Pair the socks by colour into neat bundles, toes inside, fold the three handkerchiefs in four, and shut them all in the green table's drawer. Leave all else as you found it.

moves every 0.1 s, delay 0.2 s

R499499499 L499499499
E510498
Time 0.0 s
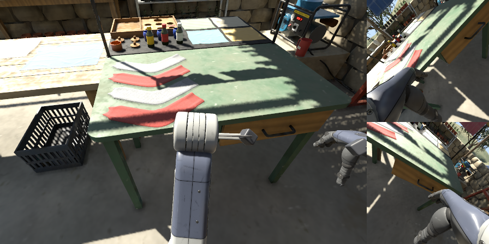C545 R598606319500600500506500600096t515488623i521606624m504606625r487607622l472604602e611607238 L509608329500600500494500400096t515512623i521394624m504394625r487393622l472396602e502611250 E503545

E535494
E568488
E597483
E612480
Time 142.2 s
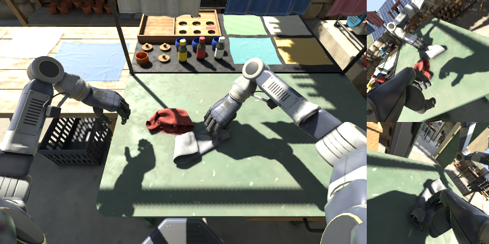C555 R533644342496600496420495440042t515518624i521575626m504576625r488576622l472578609e592593297 L441627341500600500400500491031t515476624i521430625m504430625r487430622l472428609e398607274 E500555

R500505499
hold
Rt499500500m500499500
hold
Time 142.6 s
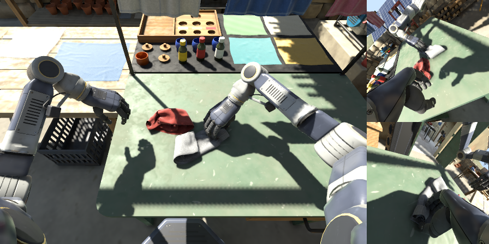C555 R533647342496600497420495441043t515518624i521575625m504576625r488576622l472578609e592594297 L441627341500600500400500491031t515476624i521430625m504430625r487430622l472428609e398607274 E500555

Rt500504500i500496500m500496500r500495500l500496500
R500502499i500495500m500495500
R499502498t500504500i500495500r500494500l501495500
R498502498t500504500i500495500m500495500r500494500l501495500
R499503498i500495500m500495500r500494500l500495500
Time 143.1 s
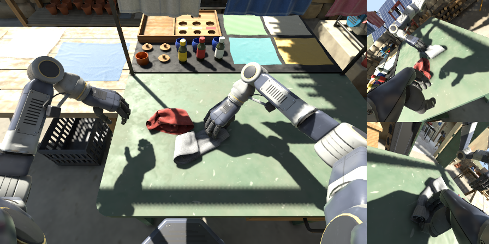C555 R532647342496600496420494440036t515521624i521572625m504572625r488571622l472574609e592594297 L441627341500600500400500491031t515476624i521430625m504430625r487430622l472428609e398607274 E500555

R499502498t500503500i500495500m500495500r500494500l500495500
R499502498t500504500i500495500m500495500r500494500l500495500
R499503498i500494500m500495500r500494500l500495500
R499503498t500504500i500494500m500495500r500494500l500495500
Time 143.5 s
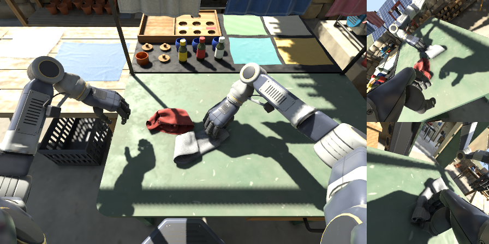C555 R531647341496600496420494440029t515524624i521568626m504568625r488565622l472569609e592594297 L441627341500600500400500491031t515476624i521430625m504430625r487430622l472428609e398607274 E500555

R499503498t500504500i500494500m500495500r500494500l500495500
R499503498t500505500i500494500m500495500r500494500l500494500
R499503498t500505500i500493499m500495500r500494499l500494500
R499503498t500505500i500493499m500495500r500494499l500494500
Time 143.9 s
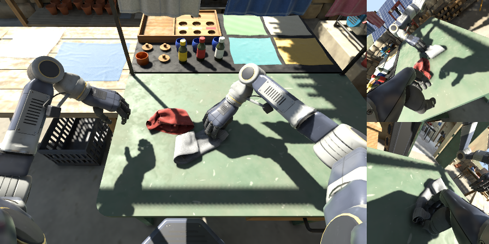C555 R530647340496600496420494440018t515528624i521562626m504561625r488556622l472561609e591594297 L441627341500600500400500491031t515476624i521430625m504430625r487430622l472428609e398607275 E500555

R499503498t500505500i500493500m500495500r500494500l500494500
R500503498t500506500m500495500l500494500 L501499499
Rt500506500i499493500m500495500r500496500l500494500
R501504499t500507500i499497499m500494500l501495500
